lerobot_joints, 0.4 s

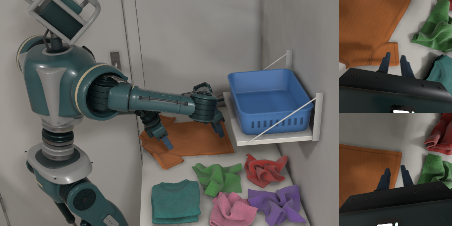R joints 75 44 -96 93 -120 68 -107, 533 -236 862, 30 -8 -95, -26 -97 0, 29. L joints 33 -8 -74 96 9 -98 56, 340 -151 857, 39 -15 -91, -38 -92 -1, 28. Torso joints 437. Base. Camera -594 -1406 1845, 53 70 -48, 77 -64 -8
{"right_j1.pos": 74.7, "right_j2.pos": 44.4, "right_j3.pos": -96.4, "right_j4.pos": 93.5, "right_j5.pos": -120.5, "right_j6.pos": 67.6, "right_j7.pos": -107.3, "right_grip.pos": 26, "left_j1.pos": 32.7, "left_j2.pos": -8.3, "left_j3.pos": -74.4, "left_j4.pos": 95.7, "left_j5.pos": 9.3, "left_j6.pos": -97.7, "left_j7.pos": 56.2, "left_grip.pos": 25, "t1.pos": 437.2, "forward.pos": 0.0, "left.pos": 0.0, "turn_left.pos": 0.0}

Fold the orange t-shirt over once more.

{"right_j1.pos": 74.9, "right_j2.pos": 44.4, "right_j3.pos": -96.2, "right_j4.pos": 93.7, "right_j5.pos": -120.3, "right_j6.pos": 67.8, "right_j7.pos": -107.3, "right_grip.pos": 26, "left_j1.pos": 32.7, "left_j2.pos": -8.3, "left_j3.pos": -74.2, "left_j4.pos": 96.0, "left_j5.pos": 9.3, "left_j6.pos": -98.0, "left_j7.pos": 56.1, "left_grip.pos": 25, "t1.pos": 393.8, "forward.pos": 0.0, "left.pos": -0.2, "turn_left.pos": 0.0}
